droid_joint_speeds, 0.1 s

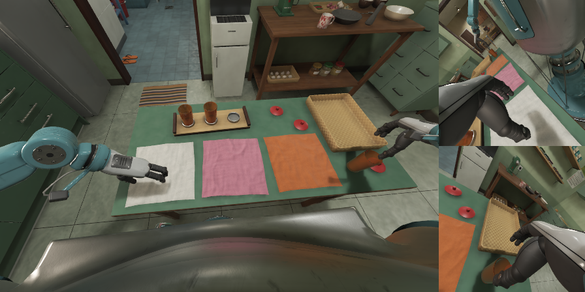R joints 49 117 -74 124 47 -34 74, 326 -551 946, 1 0 -100, 86 -51 1, 77, tips 15 0 125, 22 92 125, 4 93 125. L joints 43 74 -56 135 90 -56 -41, 297 200 903, 1 0 -100, 0 100 0, 75, tips 15 -1 124, 21 -91 125, 4 -91 125. Torso joints 308. Base. Camera 135 -7 1347, 51 -5 -86, -10 -100 0

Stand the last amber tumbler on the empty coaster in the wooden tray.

[0.03, -0.06, -0.31, -0.25, -0.21, 0.30, 0.05, 0.20, 0.000, 0.000, 0.000, 0.000, 0.000, 0.000, 0.000, 0.000, 0.000, 0.00, 0.00, 0.00, 0.00, 0.00, 0.00, 0.00, 0.22, 0.000, 0.000, 0.000, 0.000, 0.000, 0.000, 0.000, 0.000, 0.000, 0.000, 0.000, 0.000, 0.00]
